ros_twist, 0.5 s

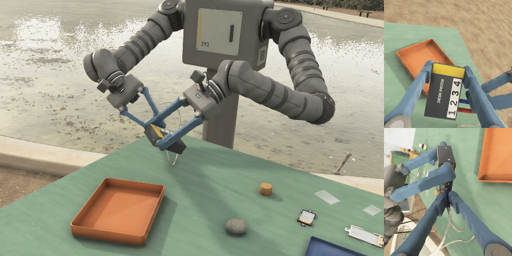R 619 65 174, 7 84 -54, 46 -51 -73, 5. L 686 104 186, 65 -52 -56, -48 -84 24, 59. Camera 1339 522 533, -83 -41 -39, -46 88 6

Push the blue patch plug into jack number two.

right_twist: {linear: {x: -0.009, y: -0.021, z: 0.007}, angular: {x: -0.02, y: 0.03, z: 0.02}}
right_gripper: {position: 0.000}
left_twist: {linear: {x: 0.000, y: 0.000, z: 0.000}, angular: {x: 0.00, y: 0.00, z: 0.00}}
left_gripper: {position: 0.049}
